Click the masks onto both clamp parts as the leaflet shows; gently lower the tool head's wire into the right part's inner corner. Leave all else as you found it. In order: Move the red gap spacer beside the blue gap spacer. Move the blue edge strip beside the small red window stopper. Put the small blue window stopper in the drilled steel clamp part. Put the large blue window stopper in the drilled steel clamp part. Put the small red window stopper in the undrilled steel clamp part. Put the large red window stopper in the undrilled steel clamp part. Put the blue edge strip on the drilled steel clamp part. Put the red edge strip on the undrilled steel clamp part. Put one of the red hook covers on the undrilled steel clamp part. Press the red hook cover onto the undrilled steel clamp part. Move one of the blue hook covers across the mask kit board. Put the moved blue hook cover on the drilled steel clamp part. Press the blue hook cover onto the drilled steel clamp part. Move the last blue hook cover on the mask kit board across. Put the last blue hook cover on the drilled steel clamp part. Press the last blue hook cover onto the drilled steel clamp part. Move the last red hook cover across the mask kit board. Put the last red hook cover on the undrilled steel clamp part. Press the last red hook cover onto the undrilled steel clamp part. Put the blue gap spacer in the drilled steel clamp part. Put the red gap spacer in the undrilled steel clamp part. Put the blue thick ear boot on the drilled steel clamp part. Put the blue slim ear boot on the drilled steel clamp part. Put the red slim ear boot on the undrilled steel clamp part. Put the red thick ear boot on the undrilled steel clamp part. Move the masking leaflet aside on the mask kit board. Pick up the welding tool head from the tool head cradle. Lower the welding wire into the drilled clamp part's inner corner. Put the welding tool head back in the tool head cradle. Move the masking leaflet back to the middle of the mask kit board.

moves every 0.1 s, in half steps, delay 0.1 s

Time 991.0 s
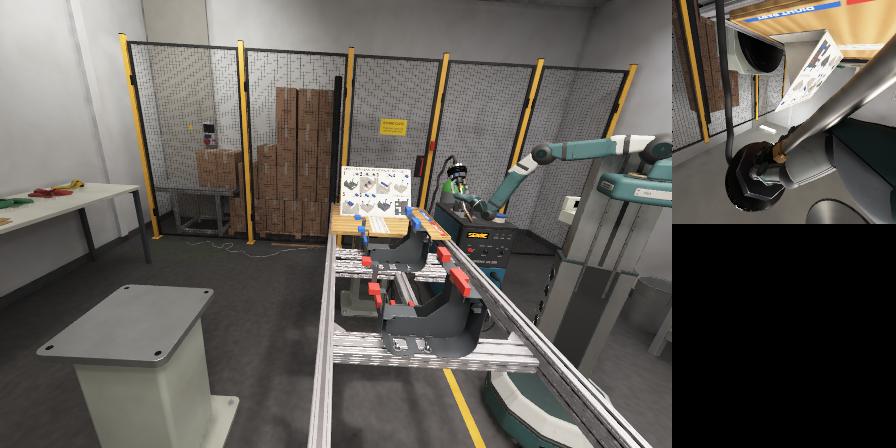C520 R674565641497425566404521520034t536519626i525572629m502565628e730515570

B461500483
Rt481532493i495472493 B453501482
B447501481
Rt482533493 B442502480
B437502479
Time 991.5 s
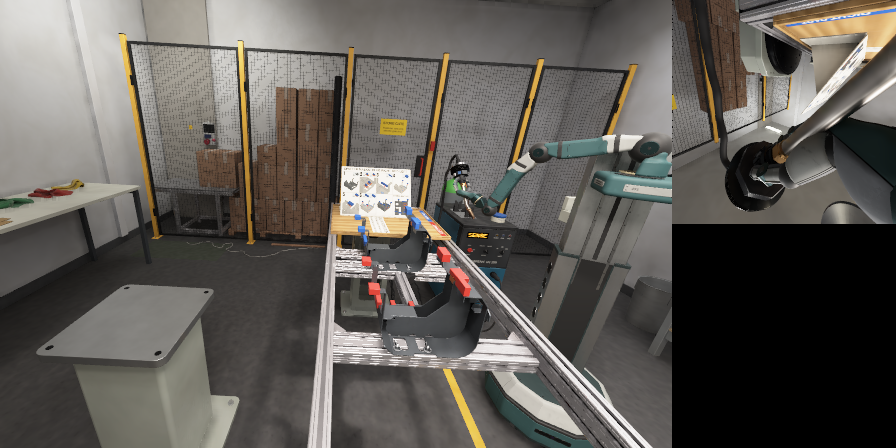C520 R689565665499425566405521523035t535519626i526572629m503565628e742515592

B433502479
R496488495509498502500t482532494i495473493m501486495 B431502481
B430503480
Rt483531494 B429503481
R493486492t482531493i495472492m502485494 B429502483
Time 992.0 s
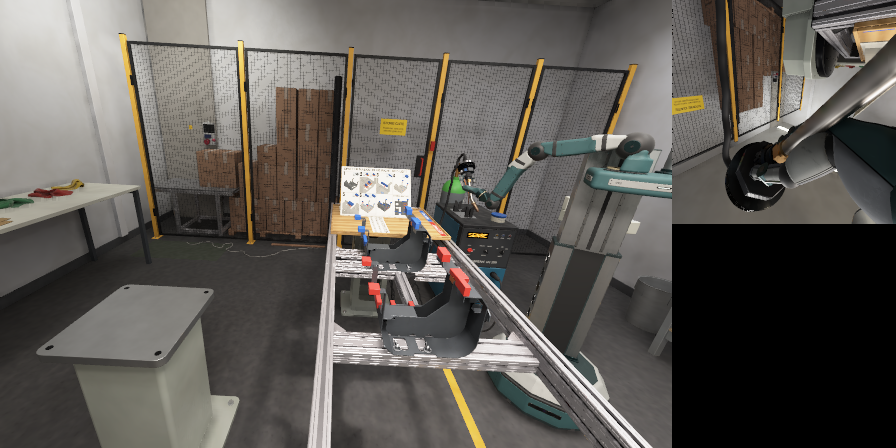C520 R716565704504425566407521529035t535519626i525572629m502565628e763515627

Rt482529494m502486495 B432502486
Rt482528495i496473493 B437502485
R495488491511500500500t482529494 B441502487
Rt482531493i496472492 B446502489
B452501491
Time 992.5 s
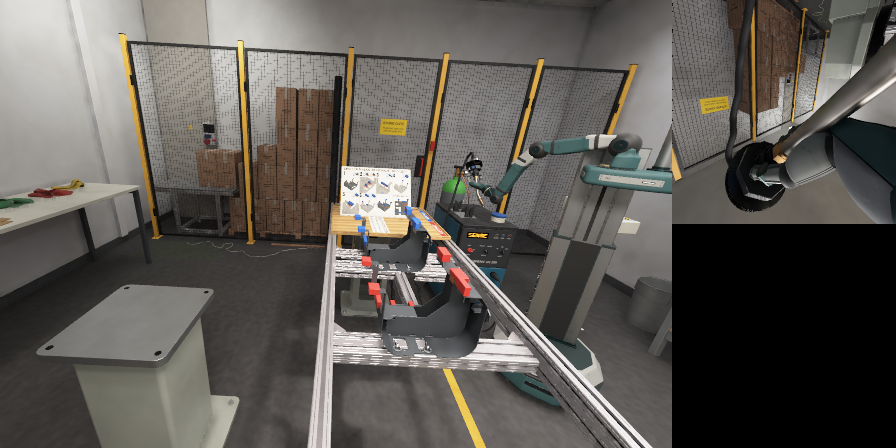C520 R746565743508425566409521535034t535519626i525572629m502565628e791516665

Rt482532493i496471492m502485494 B460501494
B467501494
Rt483534492i496470491 B476501495
B485501498
hold
